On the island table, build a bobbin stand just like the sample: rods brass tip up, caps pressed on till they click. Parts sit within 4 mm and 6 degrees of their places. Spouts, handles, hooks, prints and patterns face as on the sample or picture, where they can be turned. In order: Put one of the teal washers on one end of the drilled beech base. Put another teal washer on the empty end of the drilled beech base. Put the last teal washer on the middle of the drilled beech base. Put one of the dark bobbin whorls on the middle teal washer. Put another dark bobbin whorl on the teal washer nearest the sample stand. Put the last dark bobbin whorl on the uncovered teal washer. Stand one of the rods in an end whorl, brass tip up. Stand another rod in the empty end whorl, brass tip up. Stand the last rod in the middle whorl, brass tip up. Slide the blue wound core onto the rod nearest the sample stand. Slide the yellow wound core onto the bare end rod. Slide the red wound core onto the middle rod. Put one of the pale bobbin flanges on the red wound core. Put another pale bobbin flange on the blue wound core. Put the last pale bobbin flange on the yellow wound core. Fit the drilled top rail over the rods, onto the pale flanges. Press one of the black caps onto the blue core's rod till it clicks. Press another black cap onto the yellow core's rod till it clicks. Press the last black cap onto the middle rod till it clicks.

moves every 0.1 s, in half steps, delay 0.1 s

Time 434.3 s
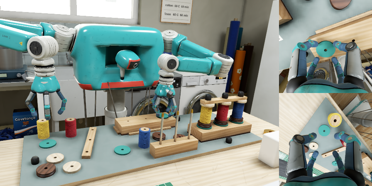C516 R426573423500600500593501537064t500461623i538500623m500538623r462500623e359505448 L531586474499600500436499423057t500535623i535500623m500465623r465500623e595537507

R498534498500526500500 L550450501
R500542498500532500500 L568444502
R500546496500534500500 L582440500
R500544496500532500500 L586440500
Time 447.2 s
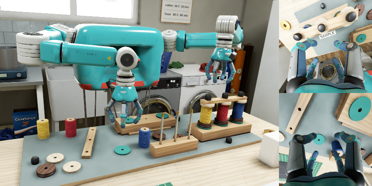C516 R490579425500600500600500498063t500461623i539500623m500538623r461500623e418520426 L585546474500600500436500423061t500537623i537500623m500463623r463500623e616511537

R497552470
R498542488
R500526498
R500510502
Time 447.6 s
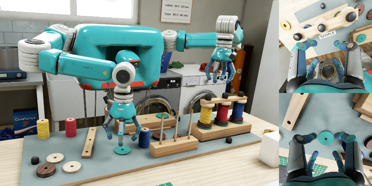C516 R489590417500600500600500498063t500461623i539500623m500538623r461500623e418526427 L585546474500600500436500423061t500537623i537500623m500463623r463500623e616511537

R500502502
hold
hold
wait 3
R500508502
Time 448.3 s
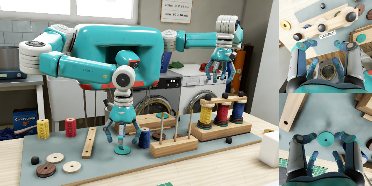C516 R489592417500600500600500498063t500461623i539500623m500538623r461500623e419527427 L585546474500600500436500423061t500537623i537500623m500463623r463500623e616511537

R502520502
R502528500
R500526500
R500520502
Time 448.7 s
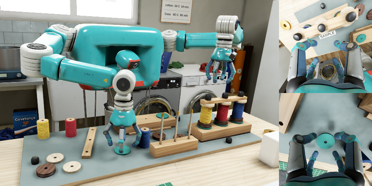C516 R490596416500600500600500498063t500461623i539500623m500538623r461500623e419529428 L585546474500600500436500423061t500537623i537500623m500463623r463500623e616511537

R500512502
hold
hold
hold
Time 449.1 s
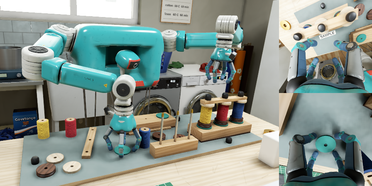C516 R490599416500600500600500498063t500461623i539500623m500538623r461500623e420531428 L585546474500600500436500423061t500537623i537500623m500463623r463500623e616511537

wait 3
Rt500504500i496500500m500496500r504500500
R500496502t500505500i495500500r505500500
Rt500505500m500495500
Rt500505500i495500500m500495500r505500500
Rt500505500i495500500m500495500r505500500
Rt500505500i495500500m500496500r505500500
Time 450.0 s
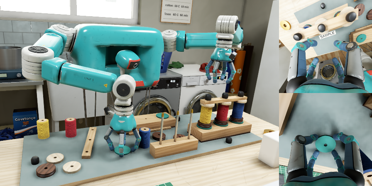C516 R490599417500600500600500498054t500467623i534500623m500534623r465500623e420531428 L585546474500600500436500423061t500537623i537500623m500463623r463500623e616511537

Rt500501500i495500500m500501500r505500500
Rt500503499i496500499m500496499r503500499
Rt500507497i491500497m500490497r509500497
Rt500511496i485500495m500484495r514500495
Rt500507498i490500497m500490497r509500497
Rt500505499i492500498m500492498r507500498
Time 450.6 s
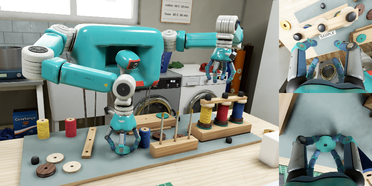C516 R490599417500600500600500498046t500471622i530500623m500530622r470500622e420531428 L585546474500600500436500423061t500537623i537500623m500463623r463500623e616511537

Rt500504499i493500498m500494499r506500499
Rt500504499i492500498m500492498r508500498
Rt500505499i490500497m500491498r509500498
Rt500506498i489500496m500490497r511500497
Rt500507498i488500496m500488497r512500497
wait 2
R498500502
R496496502
R498488502i487500495m500488495r513500495
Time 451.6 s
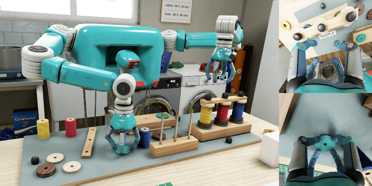C516 R490598417500600499600500498041t500474622i528500622m500528622r472500623e420531428 L585546474500600500436500423061t500537623i537500623m500463623r463500623e616511537

R500480502
R500470502
R500464502
R500458504
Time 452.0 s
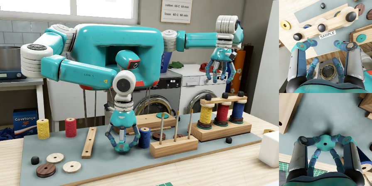C516 R490595417500600500600500498040t500474622i528500622m500527622r472500623e419529428 L585546474500600500436500423061t500537623i537500623m500463623r463500623e616511537

R502450508
R506444516e502468496
R511442524e506468498
R519450538e512476500
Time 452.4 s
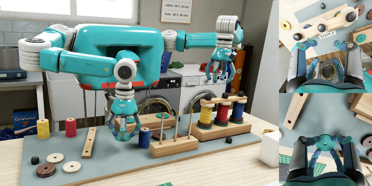C516 R491584418500600500600500498040t500474622i528500622m500527622r472500623e419523427 L585546474500600500436500423061t500537623i537500623m500463623r463500623e616511537

R527458553e524478501
R534470569
R538480577
R542488583
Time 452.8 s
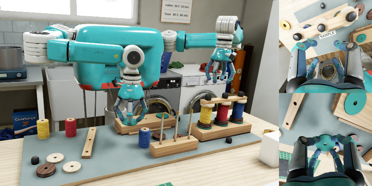C516 R496576429500600500600500498040t500474622i528500622m500527622r472500623e424519427 L585547474500600500436500423061t500537623i537500623m500463623r463500623e616511537

R546498589
R548504591
R546506589
R538506577
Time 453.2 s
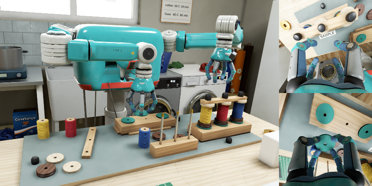C516 R505575446500600500600500498040t500474622i528500622m500527622r472500623e437519430 L585546474500600500436500423061t500537623i537500623m500463623r463500623e616511537

R530506563
R521508541
R511506524
R504502510
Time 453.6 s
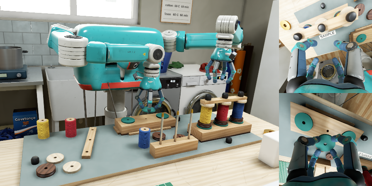C516 R514577462500600500600500498040t500474622i528500622m500527622r472500623e447521434 L585546474500600500436500423061t500537623i537500623m500463623r463500623e616511537

R500500504500498500500
hold
hold
hold
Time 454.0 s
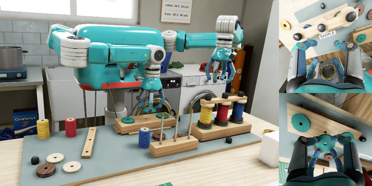C516 R515578463500600500600500499040t500474622i528500622m500527622r472500623e448521435 L585546474500600500436500423061t500537623i537500623m500463623r463500623e616511537

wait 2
R496504504
R492514508
R488524514
R488532516
R490534512
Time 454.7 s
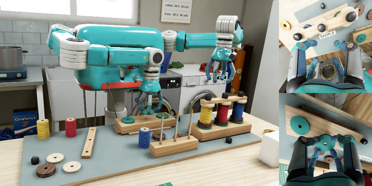C516 R513581465500600500600500499040t500474622i528500622m500527622r472500623e447524435 L585546474500600500436500423061t500537623i537500623m500463623r463500623e616511537

R494528506
R498518504
R498510502
hold
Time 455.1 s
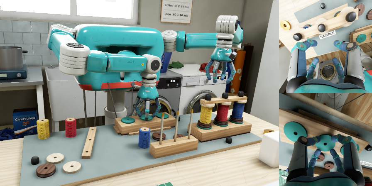C516 R512588466500600500600500499040t500474622i528500622m500527622r472500623e447528435 L585546474500600500436500423061t500537623i537500623m500463623r463500623e616511537

R500500502
hold
hold
hold
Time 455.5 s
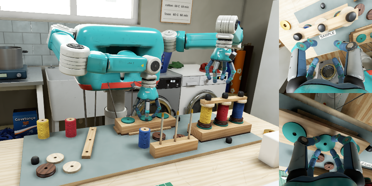C516 R512589466500600500600500499040t500474623i528500622m500527622r472500622e447528435 L585546474500600500436500423061t500537623i537500623m500463623r463500623e616511537

R498496502
hold
R500496502
Ri487500496m500489496r512500496
Rt500503498i492500497m500494498r507500497
R500496502t500495500i502500500m500504500r497500500
Rt500489501i509500501m500510502r491500501
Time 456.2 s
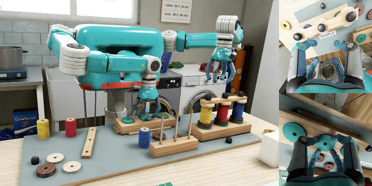C516 R512588466500600500600500499040t500473622i528500622m500527622r472500622e447528435 L585546474500600500436500423061t500537623i537500623m500463623r463500623e616511537

R500494502t500493501i506500501m500507501r494500501
R500486500500502500500t500493501i508500501m500508501r492500501
R500480498500504500500t500497500r496500500
R504480486500510500500
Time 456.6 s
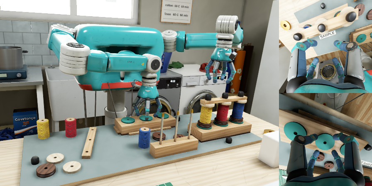C516 R512587466500600500600500498056t500465623i534500623m500534623r466500623e447527435 L585546474500600500436500423061t500537623i537500623m500463623r463500623e616511537

R511482474500516500500
R517488462500524500500
R521494455498530500500
R523496453498532500500e504492502
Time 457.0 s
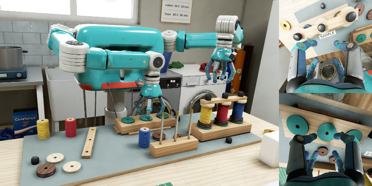C516 R515584459500600500599500483061t500463623i537500623m500537623r463500623e447525435 L585546474500600500436500423061t500537623i537500623m500463623r463500623e616511537

R523496453500534500500e510492504
R523500453500532500500
R521504455500530500500
R517512464500526500500
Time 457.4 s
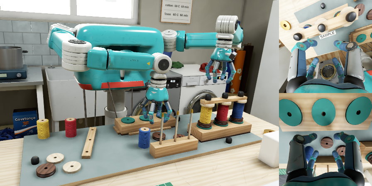C516 R520584448500600500591500460061t500463623i537500623m500537623r463500623e449524436 L585546474500600500436500423061t500537623i537500623m500463623r463500623e616510537

R513522474498520498500
R508522486498510498500
R502518496
R500510500
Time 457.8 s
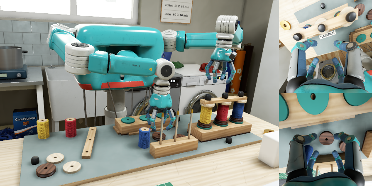C516 R522589443500600500586500449061t500463623i537500623m500537623r463500623e451527437 L585546474500600500436500423061t500537623i537500623m500463623r463500623e616510537

hold
hold
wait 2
R500506500
R502516500
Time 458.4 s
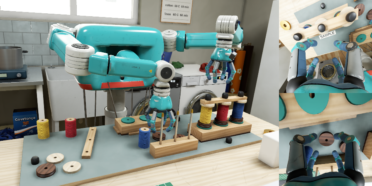C516 R522590443500600500586500449061t500463623i537500623m500537623r463500623e451528437 L585546474500600500436500423061t500537623i537500623m500463623r463500623e616510537

R504528502
R504534502
R502528502
R500514500
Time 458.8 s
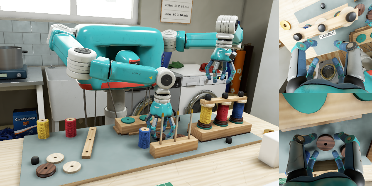C516 R523596443500600500586500449061t500463623i537500623m500537623r463500623e452531439 L585546474500600500436500423061t500537623i537500623m500463623r463500623e616510537

R498506500
hold
hold
Rt500504500i496500500m500496500r504500500
R500496502t500505500i495500500m500495500r505500500
